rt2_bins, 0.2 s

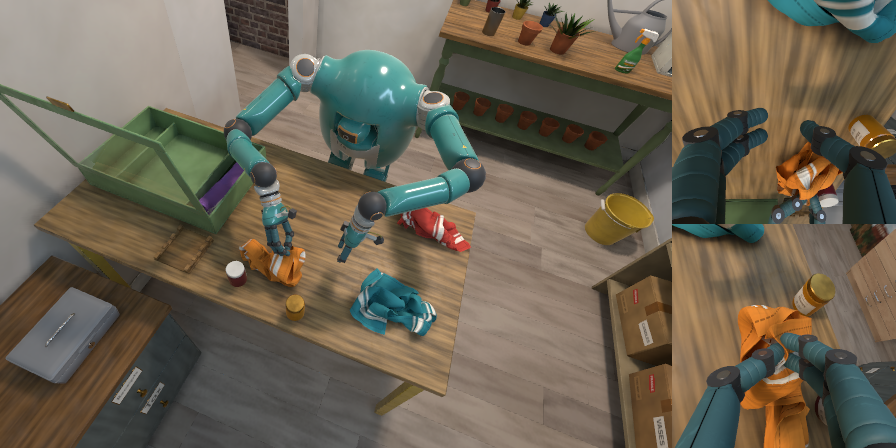R 658 -38 112, 46 48 -75, 89 -26 38, 0, tips 0 -7 146, 12 5 147, -12 5 147. L 594 124 116, 9 -19 -98, 99 9 7, 32, tips 0 25 146, 12 -24 147, -12 -24 147. Base. Camera 1133 219 1021, -57 -14 -81, -36 93 9

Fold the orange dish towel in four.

0 116 125 159 128 128 128 254 128 128 128 128 128 128 128 128 128 119 148 145 107 133 119 191 128 128 128 128 128 128 128 128 128 128 128 128
